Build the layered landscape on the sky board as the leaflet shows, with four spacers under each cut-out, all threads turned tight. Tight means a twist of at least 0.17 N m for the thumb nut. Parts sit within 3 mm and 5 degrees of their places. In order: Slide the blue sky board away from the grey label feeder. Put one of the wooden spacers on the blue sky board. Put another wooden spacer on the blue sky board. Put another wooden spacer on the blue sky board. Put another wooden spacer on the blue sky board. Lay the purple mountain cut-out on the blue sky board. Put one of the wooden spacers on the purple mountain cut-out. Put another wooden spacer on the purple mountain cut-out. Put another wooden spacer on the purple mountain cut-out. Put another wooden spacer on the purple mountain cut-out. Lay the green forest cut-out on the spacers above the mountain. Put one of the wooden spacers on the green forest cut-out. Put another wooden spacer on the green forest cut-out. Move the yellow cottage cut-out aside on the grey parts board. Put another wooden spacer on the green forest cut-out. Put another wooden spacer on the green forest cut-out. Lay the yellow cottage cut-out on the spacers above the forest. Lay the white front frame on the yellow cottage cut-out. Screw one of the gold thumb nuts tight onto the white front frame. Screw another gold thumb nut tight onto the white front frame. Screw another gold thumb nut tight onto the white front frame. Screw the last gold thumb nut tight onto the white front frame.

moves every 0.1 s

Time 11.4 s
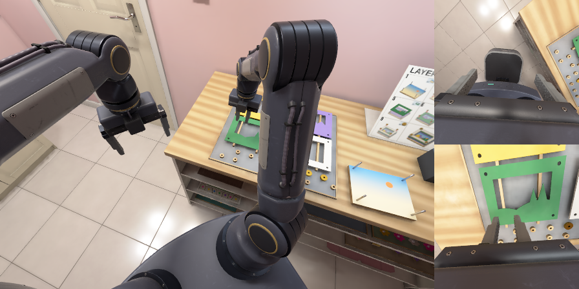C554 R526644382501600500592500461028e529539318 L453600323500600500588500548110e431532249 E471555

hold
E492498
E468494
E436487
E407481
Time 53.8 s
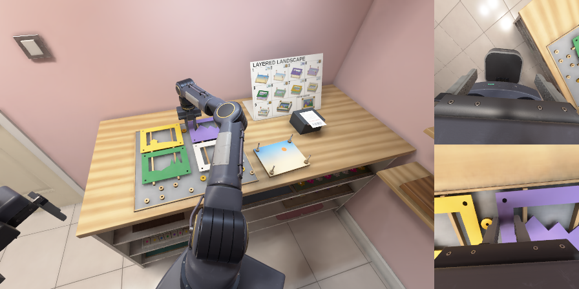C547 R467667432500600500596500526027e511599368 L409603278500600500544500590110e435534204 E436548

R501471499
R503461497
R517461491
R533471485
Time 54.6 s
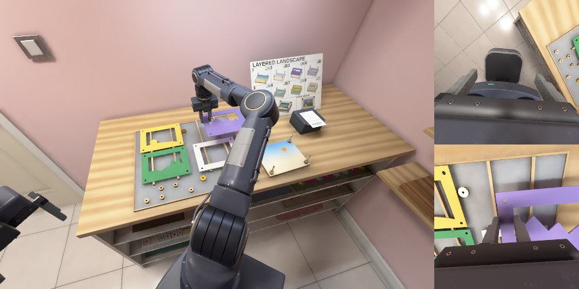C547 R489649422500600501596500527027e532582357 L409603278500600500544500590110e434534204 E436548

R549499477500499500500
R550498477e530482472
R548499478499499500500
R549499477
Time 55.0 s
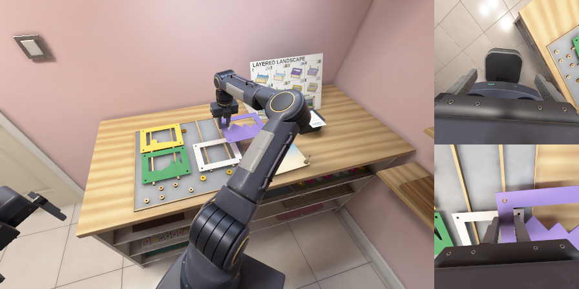C547 R510649413500600501596500529027e546574344 L409603278500600500544500590110e434534204 E436548

R549499477
R548499477500499499500
R548499477
R549499477
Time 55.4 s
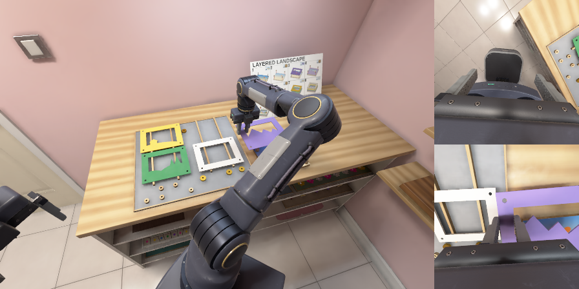C547 R531649403500600501596500530027e556569331 L409603278500600500544500590110e434534204 E436548

R549499478
R549499478500499500500
R547499478
R549499477
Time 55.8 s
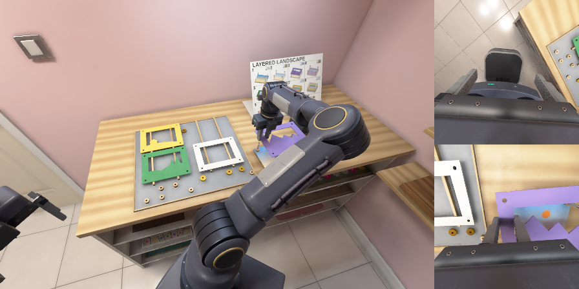C547 R553649394500600501595500531027e563568319 L409603278500600500544500590110e434534204 E436548

R545499479
R538499482500499500500
R528499487
R517499491
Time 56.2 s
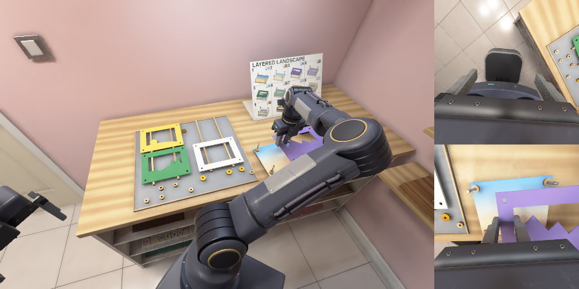C547 R569649386499600501595500532027e567568310 L409603278500600500544500590110e434534204 E436548

R508500495
hold
R500499499
hold
hold
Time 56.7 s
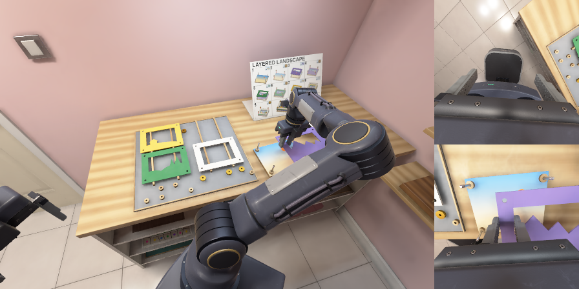C547 R571649385500600501595500532027e567569309 L409603278500600500544500590110e434534204 E436548

hold
R495499499
R489500499
R480501499
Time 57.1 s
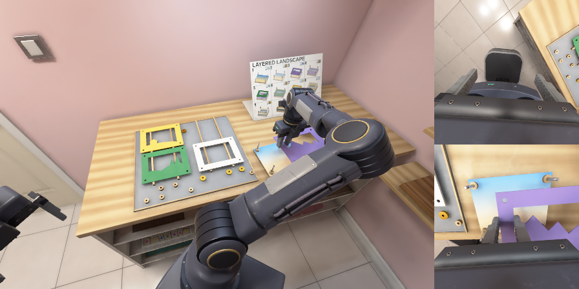C547 R568650385500600501595500531027e567568310 L409603278500600500544500590110e434534204 E436548

R473501499499500500500
R470501499
R470501499
R472503498
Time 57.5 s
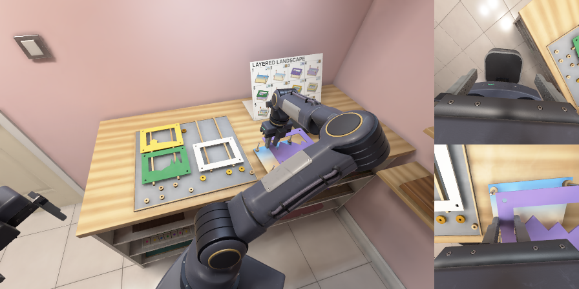C547 R555651385500600500595500532027e564565312 L409603278500600500544500590110e434534204 E436548

R476504498
R486506499
R495507500
R498505499
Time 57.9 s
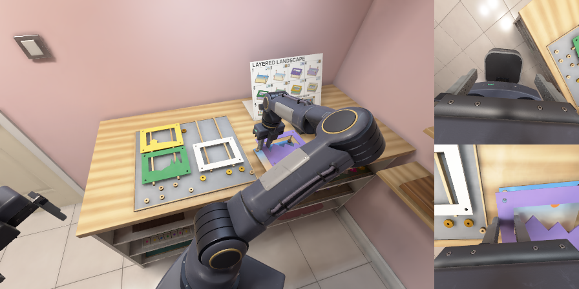C547 R550654385500600499595500532027e563565314 L409603278500600500544500590110e434534204 E436548

hold
hold
R501499499
hold
hold
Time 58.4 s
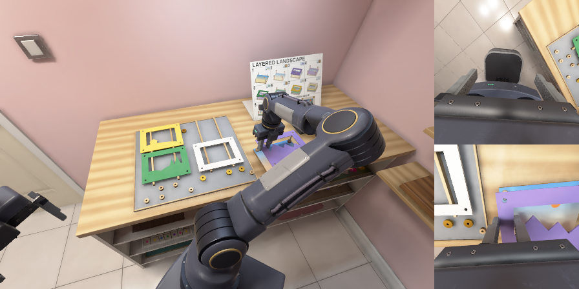C547 R550654385500600500595500532027e563565314 L409603278500600500544500590110e434534204 E436548

R500502499
R500505499
R500506499
R500507499
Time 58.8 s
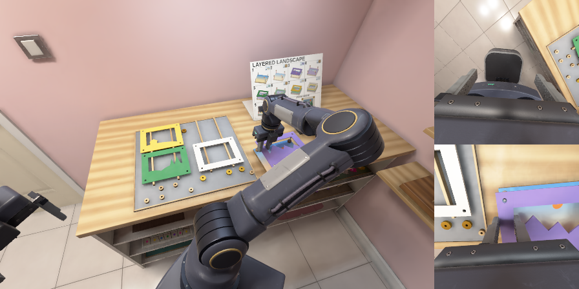C547 R550656385500600500595500532027e563566314 L409603278500600500544500590110e434534204 E436548

R500510499
R500514499
R500516499501500499500
R500516499
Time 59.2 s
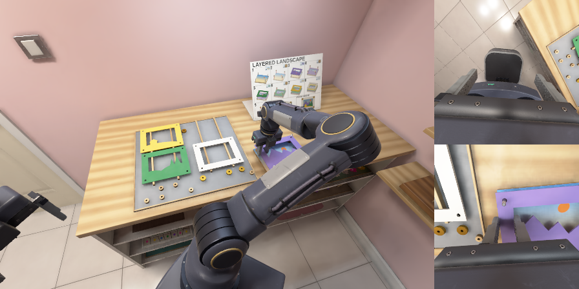C547 R550663385500600500595500532027e565569316 L409603278500600500544500590110e434534204 E436548

R500512499
R500508499500500500510
R500503499500500500507
R500500499
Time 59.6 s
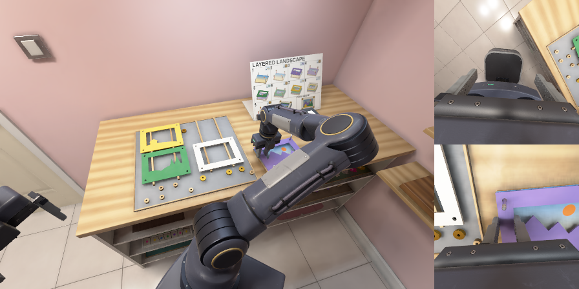C547 R550666385500600500595500532027e565571317 L409603278500600500544500590110e434534204 E436548

hold
hold
hold
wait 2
R500496499
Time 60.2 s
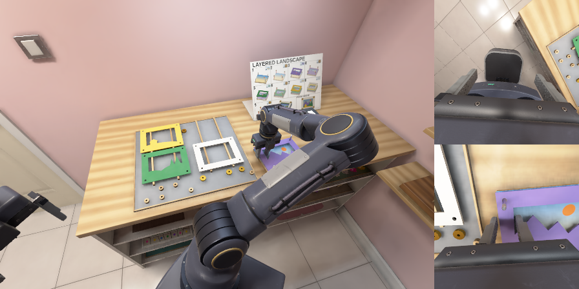C547 R550666385500600500595500532034e565570317 L409603278500600500544500590110e434534204 E436548

R500492499
R501490499
R501489499
R500489500
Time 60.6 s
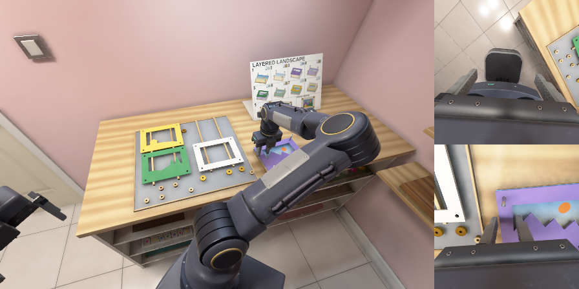C547 R550663385500600500595500532034e565569316 L409603278500600500544500590110e434534204 E436548

R500490500
R501489499
R501489499
R500490499
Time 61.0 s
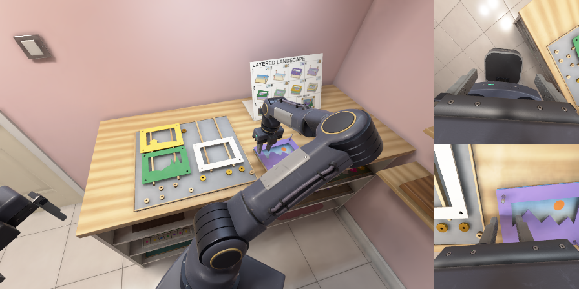C547 R551658385500600500595500532034e564566315 L409603278500600500544500590110e434534204 E436548

R500492500
R500495499
R500497499
hold
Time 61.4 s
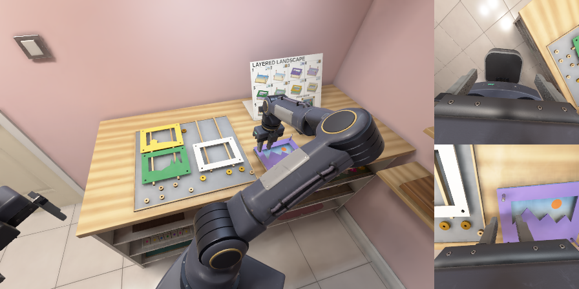C547 R551656385500600500595500532034e563565314 L409603278500600500544500590110e434534204 E436548

R500499499500500500466
hold
hold
hold
hold
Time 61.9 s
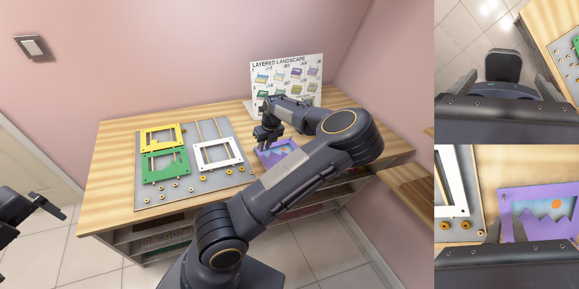C547 R551656385500600500595500532014e563565314 L409603278500600500544500590110e434534204 E436548

hold
hold
hold
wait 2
R500493499
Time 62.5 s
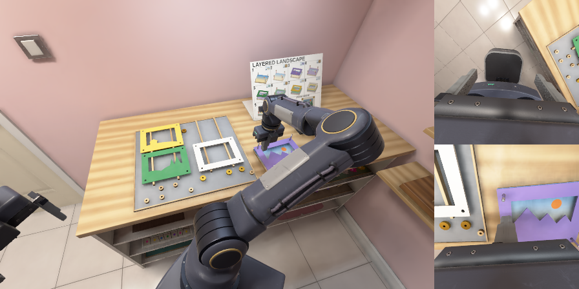C547 R551656385500600500595500532000e563565314 L409603278500600500544500590110e434534204 E436548

R499486498
R491479494
R480476489500500500527
R467484481
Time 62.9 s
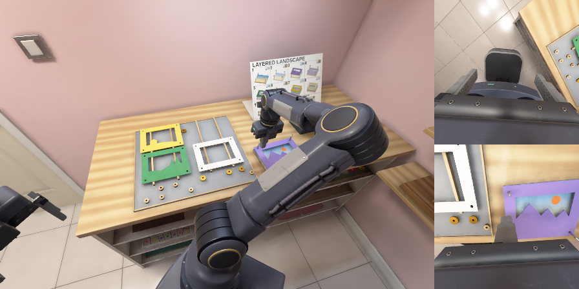C547 R547648383501600500595499532000e560560311 L409603278500600500544500590110e434534204 E436548

R457494476e486482490
R453499474
R453499473
R453499473
